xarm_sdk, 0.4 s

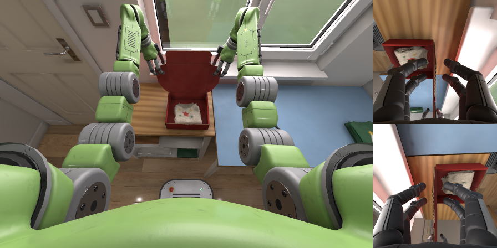R 698 -165 259, 4 26 -97, -100 4 -4, 34, tips 18 -25 147, 18 25 147, -18 25 146, -18 -25 147. L 706 142 263, 3 -26 -97, 100 -2 4, 33, tips 18 25 147, 18 -24 147, -18 -25 147, -18 25 147. Base. Head 0 62. Camera 101 0 775, 47 0 -88, 0 -100 0
right.set_servo_cartesian([697.6, -165.0, 259.2, -177.9, 14.9, -91.6])
right.set_gripper_position(229)
right.move_thumb(18.4, -24.9, 146.6)
right.move_index(18.4, 25.1, 146.5)
right.move_middle(-18.4, 25.3, 146.4)
right.move_ring(-18.4, -25.4, 146.9)
left.set_servo_cartesian([706.4, 142.1, 263.0, 177.7, 14.9, 88.3])
left.set_gripper_position(225)
left.move_thumb(18.3, 24.9, 146.7)
left.move_index(18.4, -24.5, 146.9)
left.move_middle(-18.4, -25.0, 146.8)
left.move_ring(-18.4, 24.6, 146.9)
base.move(0.0, 0.0, 0.0)
head.move(0.0, 62.0)

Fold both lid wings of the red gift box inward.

right.set_servo_cartesian([697.6, -165.2, 256.8, -177.9, 14.9, -91.7])
right.set_gripper_position(231)
right.move_thumb(18.4, -24.7, 146.3)
right.move_index(18.4, 25.1, 146.9)
right.move_middle(-18.4, 25.7, 147.0)
right.move_ring(-18.4, -25.3, 147.0)
left.set_servo_cartesian([706.8, 141.9, 260.1, 177.6, 14.9, 88.3])
left.set_gripper_position(227)
left.move_thumb(18.3, 24.9, 147.0)
left.move_index(18.4, -24.8, 147.0)
left.move_middle(-18.4, -25.6, 147.0)
left.move_ring(-18.4, 24.9, 147.0)
base.move(-0.1, -0.2, 0.0)
